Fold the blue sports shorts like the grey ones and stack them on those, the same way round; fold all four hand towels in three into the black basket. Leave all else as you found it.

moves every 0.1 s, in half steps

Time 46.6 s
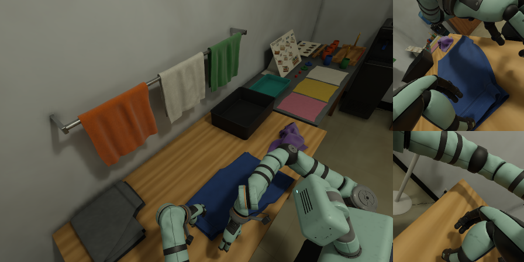C543 R515696311500600500428500431041t513513604i517566605m503566605e579662383 L485696333500600500433501425040t513487605i518434605m503434605e488674253

B546502496
B541502496
B534501497
B525501498
B516501498
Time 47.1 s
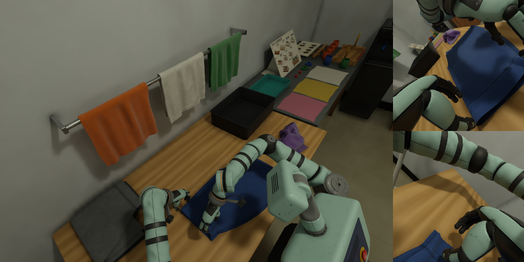C543 R498696328500600500427500432041t513513604i517566605m503566605e565661397 L469696349501600500432501426040t513487605i518434605m503434605e472674268

hold
hold
hold
hold
hold
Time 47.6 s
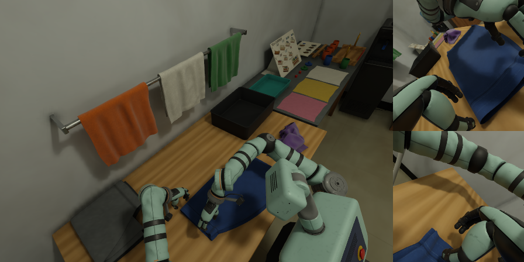C543 R497696329500600500427500432041t513513604i517566605m503566605e564661398 L467696351500600500432501427040t513487605i518434605m503434605e470674270

hold
hold
R504496499
hold
hold
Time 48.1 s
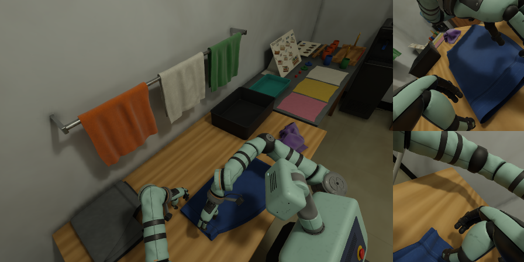C543 R497696329500600500427500432041t513513604i517566605m503566605e564662398 L467696351500600500432501427040t513487605i518434605m503434605e470674270

R502506499 L504506499
R501514496500498500500 L506514500
R499520496500498498500 L507520498500498498500
R500524494502498499500 L509524496
R500528492502496499500 L509528496502498499500
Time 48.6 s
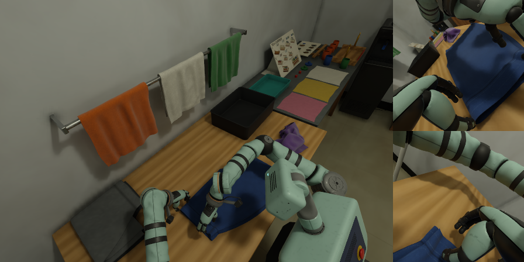C543 R496700329501600500428501431041t513513604i517566605m503566605e562664397 L468700351501600501433501426040t513487605i518434605m503434605e470676268

R501528494502496499500 L511530497
R501530496502496499500 L509530498502498499500
R501532496 L506528500
R501530496500498500500 L506528500
R502526499 L504526499
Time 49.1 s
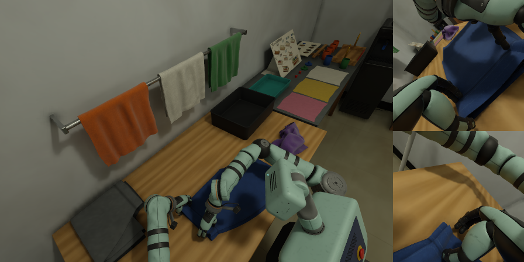C543 R495709327502600502430503429041t513513604i517566605m503566605e560669397 L470709350502600503434503425040t513487605i518434605m503434605e470680264

R502518499 L504520499
R502512499 L504512499
L502508499
hold
Lm500499501
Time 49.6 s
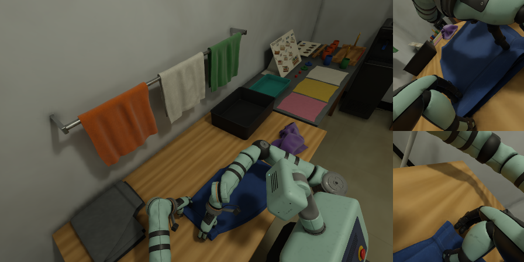C543 R496713327503600502430504429041t511513604i517566605m503566605e559671397 L470713350502600503434504425040t513487605i517435605m503435604e469681264

Rt502500501 Li501499500
R501506502t501503501i500497500m500498500 L502506500t500496500i501502500m500501501
R503506503t501505500i500495500m500496500 L501506502t500494500i500505500m500504501
R505506503t501505500m500496500 L503506503
R503508505i500495500m500496500 L503506503t500495500i500504500m500504501
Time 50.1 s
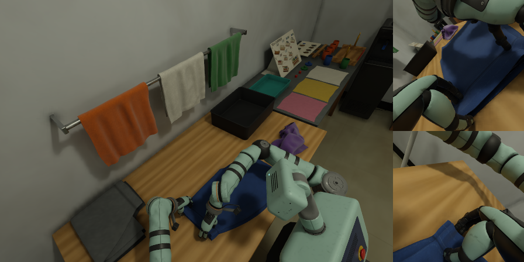C543 R496712327503600503430504429034t512516604i517562605m503562605e560671397 L471713351503600504434504425031t513482605i517438605m503438604e469682264

R503506505t501504500i500496500m500496500 L503506503t500495500i500504500m500504501
R503506503i500496500m500496500 Li500504500m500504501
R503508503i500495500m500496500 L501506502t500495500i500504500
R505506505t501503501m500495500 L501508502t500495500i500504501m500504501
R505506505i501495500m500495500 L501508502t500495500i500504501m500504501
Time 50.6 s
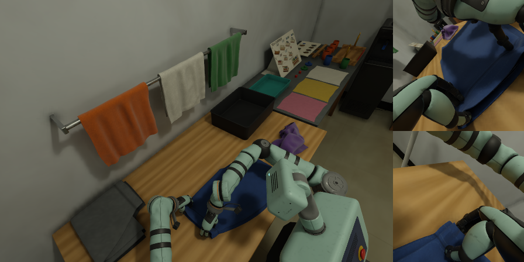C543 R497712328502600503430504429024t512520604i517556605m503557605e560671398 L472712352503600504434505425020t513475605i517443606m503443605e469682265

Rt501502501i501495500m500495500 L501508502t500495500i500505500m500504501
R503508505t501503501i500495500m500495500 L501508502t500495500i500507500m500504501
R505508505t501504500i500494500m500495500 L502508500t500495500i500507500m500504501
R505508505t501504500i500494500m500495500 L502508500t500494499i500507499m500505500
Rt501504500i500493500m500494500 L501510502t500493499i501503499m500505500
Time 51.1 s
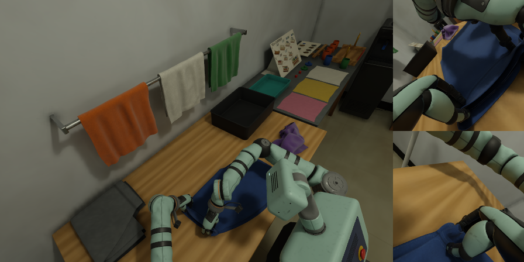C543 R498712329502600502430503428013t512525604i518550606m503551606e561671399 L473712353503600504434504425010t513472605i517449606m503449605e469682266

R503508503i500493500m500494500 L501510502m500503500
R503508503t501498501i500492499m500494500 Lt501486495i500510497m500503499
Rt501498500i500490497m500493499 Lt503475489i499518493m501506497
Ri499495499m500492499 Lt505468484i498523490m501509496
Rm500492499 Lt505472485i498519491
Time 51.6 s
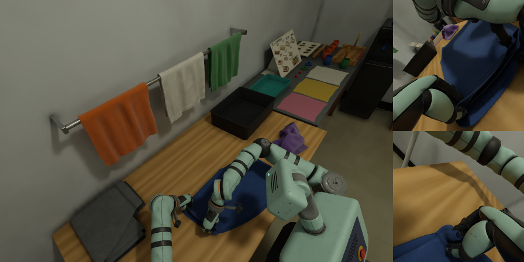C543 R498712329502600502430503428009t512523604i519544606m503545606e561671400 L473712353503600503434504425000t511465603i519454605m504451604e469682266

Rt501506499i499494498m500497498
Rt503518495i498486494m501494495 Lt506474486
Rt504529489i498479490m501490493
Rt505532487i498477489m501489494
hold
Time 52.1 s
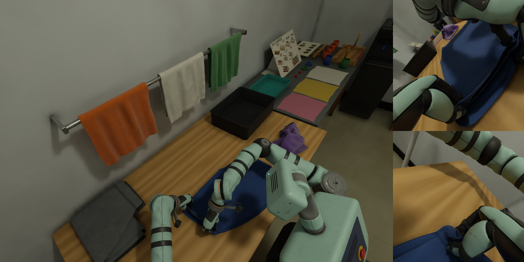C543 R498712329502600502430503428005t512525604i517542606m501543605e561671400 L473712353502600503434504425000t510465603i518454605m504451604e469682266

Ri498478488m503489495
Rt504532486i497478488m503488494
Rm503487494
Rt504532486
hold
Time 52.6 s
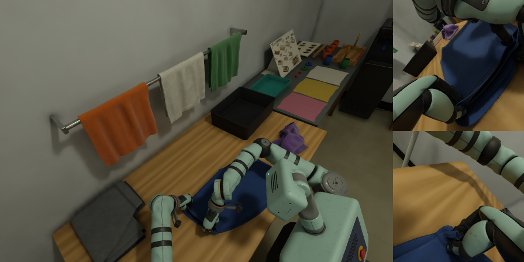C543 R498712329502600502430503428005t512525604i519542606m502543606e561671400 L473712353502600503434504425000t510465603i518454605m504451604e469682266

R501504502i496477488m502486493 L500502500
R501496502t505533485i496477487 L500496498496500501500
R502488500498500501500 L499488498495500503500
R500480498497500503500 L499480496497500503500i499519490m500509496
R499476496497500503500 L500474494497500503500t506474486
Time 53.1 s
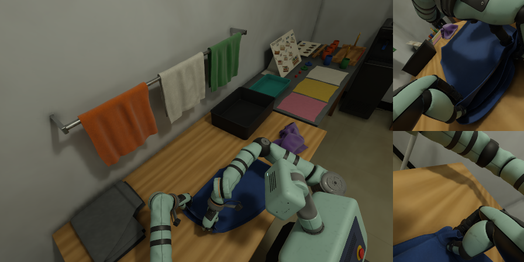C543 R497709329501600501430502428003t512526604i518541605m503542607e562670400 L472710352501600501434501425000t510464603i517454605m504451604e469680266

R498476491497500503500 L498474493
R495478488 L492478490
R489480487 L489480487
R487484484 L488484482
R488488482 L486488482
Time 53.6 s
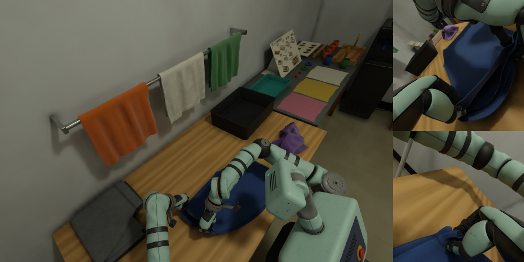C543 R494705326500600500430500428003t512526604i518541605m503542607e560668396 L469705349500600500434500425000t510464603i517454605m504451604e470678265

R489490485 L489490485e500494498
R492492490e491500485 L492494490
R497496495 L497496495
hold
hold
R502498500
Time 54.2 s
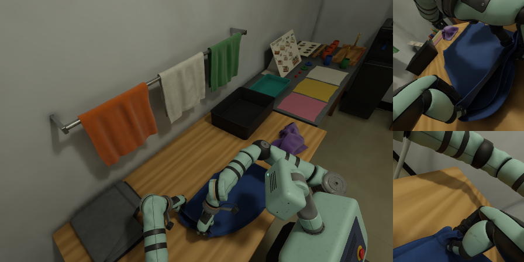C543 R492704324500600500430500428003t512526604i518541605m503542607e559667393 L467704347500600500434500425000t510464603i517454605m504451604e470676263

hold
hold
hold
R502496499
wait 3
R491498485498500501500 L491496487500498502500
R478498472495500505500 L478496472500496502500
